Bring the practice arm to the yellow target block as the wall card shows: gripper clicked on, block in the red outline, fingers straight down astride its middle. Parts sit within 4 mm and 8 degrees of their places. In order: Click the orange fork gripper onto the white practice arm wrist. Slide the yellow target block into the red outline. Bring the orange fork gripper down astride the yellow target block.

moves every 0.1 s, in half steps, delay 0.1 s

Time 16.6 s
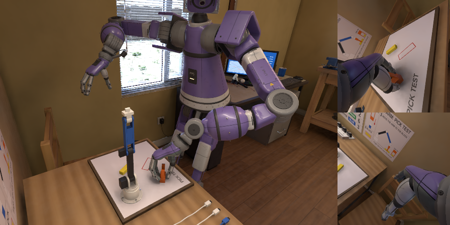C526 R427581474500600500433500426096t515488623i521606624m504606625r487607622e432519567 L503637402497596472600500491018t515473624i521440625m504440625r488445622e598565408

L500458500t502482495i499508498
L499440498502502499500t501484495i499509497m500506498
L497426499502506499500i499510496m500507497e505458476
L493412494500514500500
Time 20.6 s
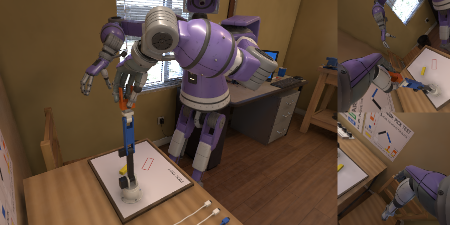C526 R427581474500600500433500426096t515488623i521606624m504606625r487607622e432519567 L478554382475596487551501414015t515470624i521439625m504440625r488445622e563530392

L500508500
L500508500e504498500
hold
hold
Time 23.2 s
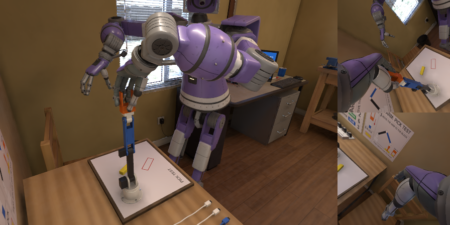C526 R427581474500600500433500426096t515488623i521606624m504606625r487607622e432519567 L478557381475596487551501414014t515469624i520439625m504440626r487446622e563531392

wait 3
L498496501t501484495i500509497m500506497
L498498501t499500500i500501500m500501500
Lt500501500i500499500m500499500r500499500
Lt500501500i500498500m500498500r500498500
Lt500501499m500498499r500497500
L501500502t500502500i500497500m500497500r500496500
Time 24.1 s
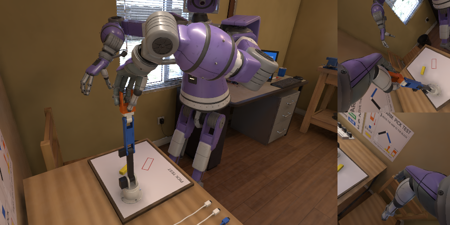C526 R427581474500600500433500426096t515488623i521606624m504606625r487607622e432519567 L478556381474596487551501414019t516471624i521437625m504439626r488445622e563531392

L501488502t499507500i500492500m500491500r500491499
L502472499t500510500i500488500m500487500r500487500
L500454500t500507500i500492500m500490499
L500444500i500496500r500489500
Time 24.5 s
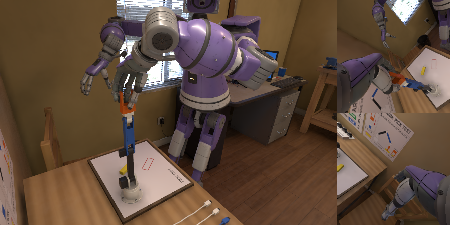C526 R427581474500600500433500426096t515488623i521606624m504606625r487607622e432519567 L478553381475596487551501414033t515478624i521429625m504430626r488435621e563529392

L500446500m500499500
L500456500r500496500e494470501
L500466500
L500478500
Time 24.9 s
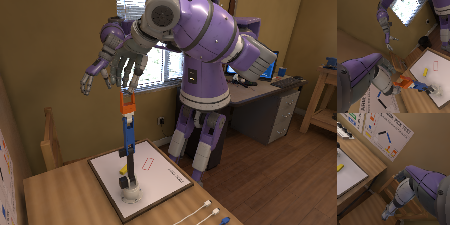C526 R427581474500600500433500426096t515488623i521606624m504606625r487607622e432519567 L478542382475596487550501414041t515481624i521425625m504425626r487425621e560523392

L500490500
hold
L500500500
hold
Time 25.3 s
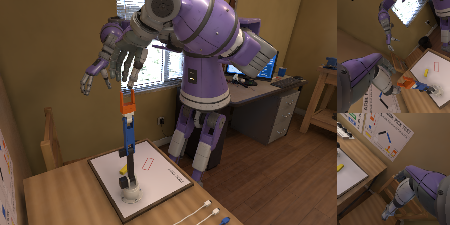C526 R427581474500600500433500426096t515488623i521606624m504606625r487607622e432519567 L478539382475596487551501414041t515481624i521425625m504425626r487425622e560521392

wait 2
Lt500503501i500495501m500499500r500501500
Lt500513502i501485502m501491501r500514494
Lt500523501i502479501m502480501r501530477
Lt500525498i503476498m502474500r502532457
Lt500518497i502484497m502479499r504517455
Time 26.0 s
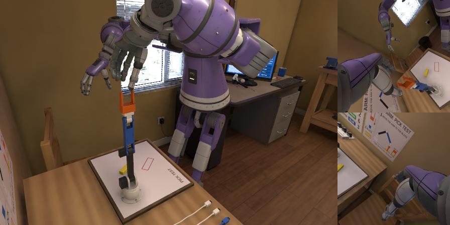C526 R427581474500600500433500426096t515488623i521606624m504606625r487607622e432519567 L478539382475596487551501414067t515495626i522410628m505415627r486442613e560522392

Lr501504471
Lr500501491
Lm500499499r500500496
L499500503t500493502i500502501m500502500
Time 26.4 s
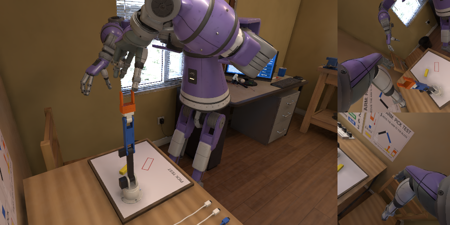C526 R427581474500600500433500426096t515488623i521606624m504606625r487607622e432519567 L478539382475596487551501414096t515512623i524394624m506394626r490460568e560522392

L493498520t500487501i500508501m500508499
L486498543500498500500t500485501i500511501m500512500
L477498569502494499500t500489500i500512500m500512500
L471498589502492499500t500490500i500511500m500512500
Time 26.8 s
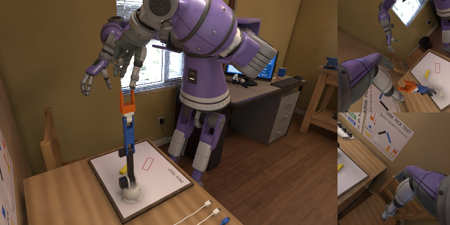C526 R427581474500600500433500426096t515488623i521606624m504606625r487607622e432519567 L476539386475596486551501414082t515500625i524403626m506402625r490459566e560522392

L468500597502490499500t500488500i500511500m500512500
L466510602502488499500t500487500i500511500m500512500e488502503
L470534591502486499500i500511500m500511500
L476560576502484499500t500498500i500505500m500505500
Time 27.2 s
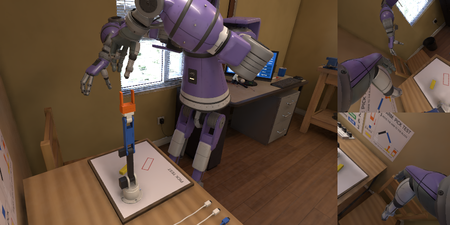C526 R427581475500600500433500426096t515488623i521606624m504606625r487607622e432519567 L469540409477596485559501419050t515484625i524419626m506419625r490459566e558524392

L484588548504482498500t500502500i500501500m500501500
R500500500 L492604521504480498500t500494499i500504499m500504499r500500499
L500610500502482499500t500499500i500503500m500502500r500501500
L503612492502482499500t500495499i500503499m500503499e525548502
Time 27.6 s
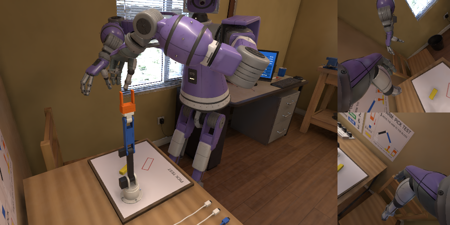C526 R427581475500600500433500426096t515488623i521606624m504606625r487607622e432519567 L466556417481597484568501427044t515482625i524423625m506423625r490459566e558531393

L504608489502482499500t500501500i500500501m500500501r500500501e523542503
L502608490501484497500i500499500
L502612490501484497500
L502610488502482499500
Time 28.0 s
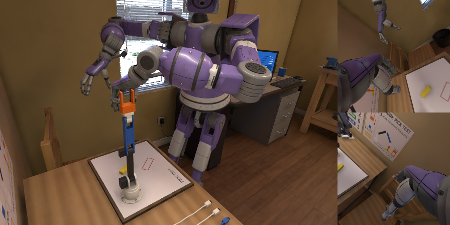C526 R427581475500600500433500426096t515488623i521606624m504606625r487607622e432519567 L467580416484597483577501437040t515480624i524425626m506425626r490460566e563542394

L503608488500482500500
L503608492499484498500
L502606495501486497500
L500600496502486499500
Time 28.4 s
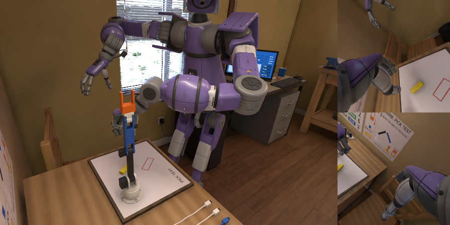C526 R427581475500600500433500426096t515488623i521606624m504606625r487607622e432519567 L467604413488598482585500447041t515481624i524425625m506425626r490460567e565553397

L501584497500490500500e497532519
L502570499500494500500e496524515
L500548500500496500500
L500530500500496500500
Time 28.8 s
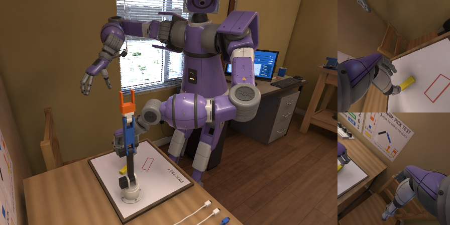C526 R427581475500600500433500426096t515488623i521606624m504606625r487607622e432519567 L468624413491598482589500454041t515481624i524425625m506425626r490460567e564561402

L500512500
hold
hold
L500500500
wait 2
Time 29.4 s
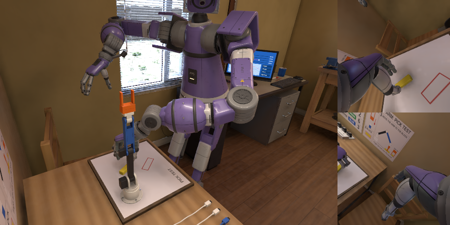C526 R427581475500600500433500426096t515488623i521606624m504606625r487607622e432519567 L468627413491598482589500455041t515481624i524425625m506425626r490460567e564562403

hold
L500516500t500495500i500504500m500506499
L500530500
L501538502i500504500m500506500
L500538500498500501500t500496500i500504500m500505500
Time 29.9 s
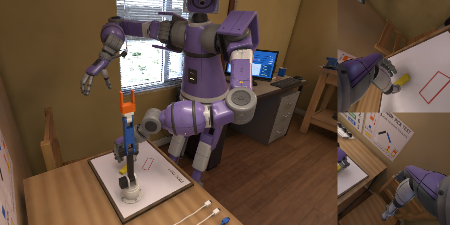C526 R427581475500600500433500426096t515488623i521606624m504606625r487607622e432519567 L468632413491598482589500455031t515476624i524429625m506431625r490460567e563565404

L500530500i500504500m500505500
L500522500t500496500i500504500m500505500
L500510500t500496500i500504500m500505500
Lt500496500i500504500m500505500
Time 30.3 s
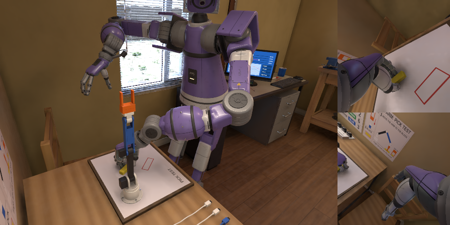C526 R427581475500600500433500426096t515488623i521606624m504606625r487607622e432519567 L468637413491598481589500455023t515473624i524433625m506437625r490460567e563566405

Lt499496500i500504500m500505500
Lt499501500i500505500m500500499
Li500505500m500499499
L500498500i500505500
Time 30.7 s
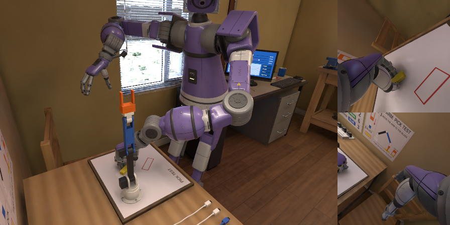C526 R427581475500600500433500426096t515488623i521606624m504606625r487607622e432519567 L468637413490598481589500455018t515472625i524438625m506439625r490460567e563567406

L500480500t500497500i500501500
L503462501500498500500t501491498i499501499m500503499r500500499
L524454511500492500500t502486496i499504498m500505498r500500497
L550460524500484500500t502485495i499507497m499507497
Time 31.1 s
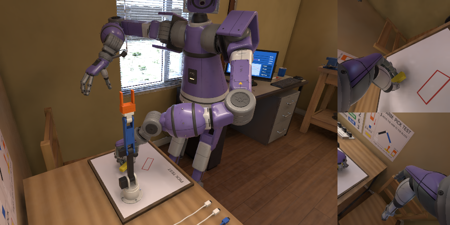C526 R427581475500600500433500426096t515488623i521606624m504606625r487607622e432519567 L468632413491598481590500457016t515470624i524439625m506438625r490460566e564565404

L572480536500478500500t501487496r500500497
L580498539500476500500i499508498r500500497
L567518534502480499500m500506498r500500497
L545528524502486499500r500500497
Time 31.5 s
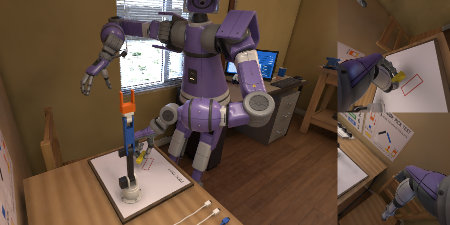C526 R427581475500600500433500426096t515488623i521606624m504606625r487607622e432519567 L484628420493598480596500471014t515469624i524440625m506440624r490460562e579567405

L523532514
L508528503r500499497
L500516500
hold
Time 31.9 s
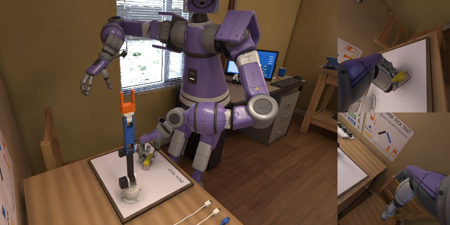C526 R427581475500600500433500426096t515488623i521606624m504606625r487607622e432519567 L488634423495598480597500476014t515469624i524440625m506440625r490459558e584570408

Lr500499498
hold
hold
L500500500
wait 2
L500508500498498505500
L501514502497496508500
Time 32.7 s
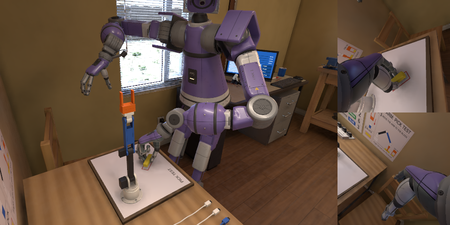C526 R427581475500600500433500426096t515488623i521606624m504606625r487607622e432519567 L488635423494598480597501475014t515469624i524440625m506440625r490458556e585571409

L502514504498496505500
L501510502498498505500
L500508500
hold
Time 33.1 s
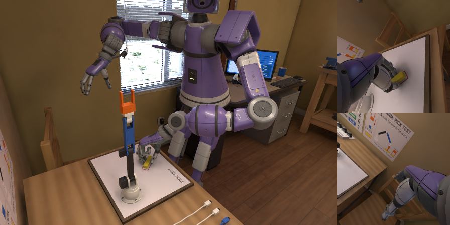C526 R427581475500600500433500426096t515488623i521606624m504606625r487607622e432519567 L488637423491597478597504478014t515469624i524440625m506440625r490458556e586573410

hold
L499500498t501494499i499503499m500503499e497494493
Lt500499500i500499500m500500501
Lt500501500m500499500
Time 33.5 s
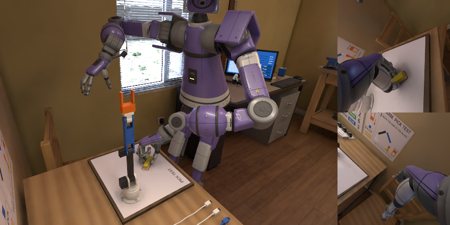C526 R427581475500600500433500426096t515488623i521606624m504606625r487607622e432519567 L488637423490597478597505478014t515469624i524441625m506440625r490458556e586573410

Lt500501500i500498500m500498500
L500500500t500501500i500498500m500498500
L500496500t500502500i500497500m500497500
L500478500t500509500i500490500m500491500r500501504
L500456500503500501500t500512500i500487500m500487500r500501505
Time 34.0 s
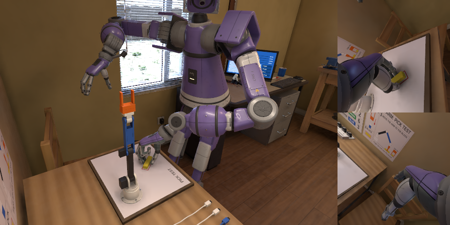C526 R427581475500600500433500426096t515488623i521606624m504606625r487607622e432519567 L488637423490597478597505478020t515472624i524437625m506437625r490458556e586572410

L497442503508498509500t500508500i500489500r500500506
L493438505517496519500r500501506
L492448506524494525500
L489460505524494526500r500501503
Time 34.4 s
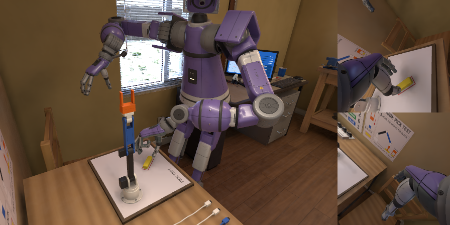C526 R427581475500600500433500426096t515488623i521606624m504606625r487607622e432519567 L487626424484597484597513480043t514482624i524424625m506424625r490459563e589569407

L490466507525494528500
L490466507526494530500
L490470507525494528500
L490470507525494528500
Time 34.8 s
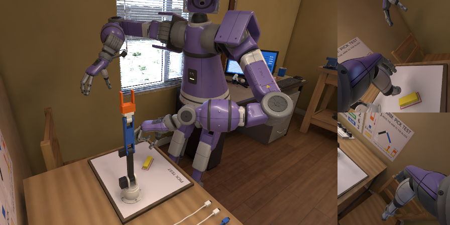C526 R427581475500600500433500426096t515488623i521606624m504606625r487607622e432519567 L484617426464593501593536489044t515482624i524424625m506424625r490460566e596567409

L490470507526494530500
L490470507525494528500
L490470507525494528500
L490470507526494530500
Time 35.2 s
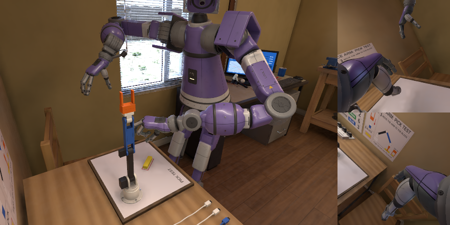C526 R427581475500600500433500426096t515488623i521606624m504606625r487607622e432519567 L481610428445582516583556501044t515482624i524424625m506424625r490460566e599569411

L491472504525492528500
L493474503525492528500
L494472502525490528500
L496472500525490528500
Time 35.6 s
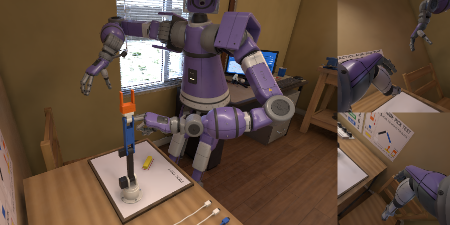C526 R427581475500600500433500426096t515488623i521606624m504606625r487607622e432519567 L478603429428564527569570518044t515482624i524424625m506424625r490460566e601573415

L497474497525488528500
L499476494523488527500
L501476491523488527500
L502474490525486528500
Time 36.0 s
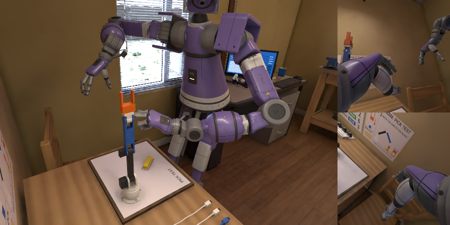C526 R427581475500600500433500426096t515488623i521606624m504606625r487607622e432519567 L477595428413540530549578539044t515482624i524424625m506424625r490460566e602579423

L503474488525484528500
L506478484524484525500
L507478482524484525500
L508478479526484526500
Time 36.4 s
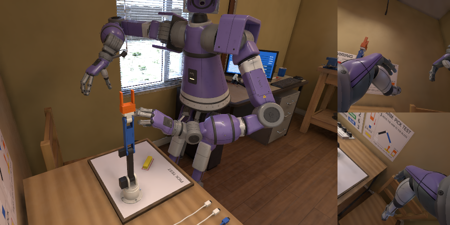C526 R427581475500600500433500426096t515488623i521606624m504606625r487607622e432519567 L478590426405519526530578555044t515482624i524424625m506424625r490460566e601584429

L511478476526482526500
L513478475524480525500
L516478471523480523500
L517480469525480522500
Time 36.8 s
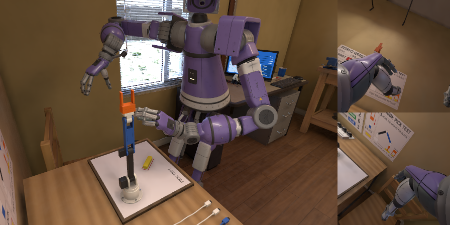C526 R427581475500600500433500426096t515488623i521606624m504606625r487607622e432519567 L481583419401494512505568573044t515482624i524424625m506424625r490460566e599590438

L519480468524478520500
L520480465526478519500
L521480463527478521500
L521480463525476522500
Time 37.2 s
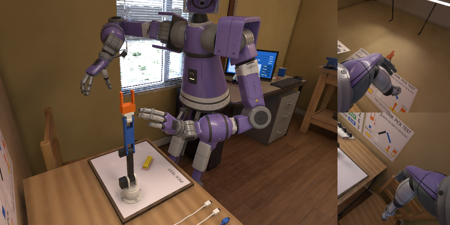C526 R427581475500600500433500426096t515488623i521606624m504606625r487607622e432519567 L484579412402480497486554583044t515482624i524424625m506424625r490460566e598593445

L521480463524476520500
L521478463526478519500
L519478463524478520500
L518478462524476520500
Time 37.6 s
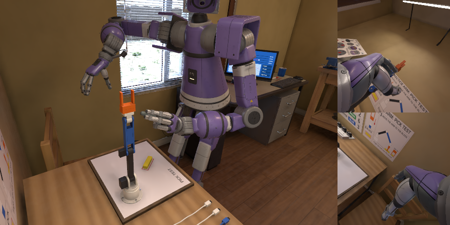C526 R427581475500600500433500426096t515488623i521606624m504606625r487607622e432519567 L489574403408468476465534587044t515482624i524424625m506424625r490460566e594597455

L512478462524478520500e458512529
L504478463521480519500e455508511
L490478467519484518500e451504493
L479480472515488515500e451502482
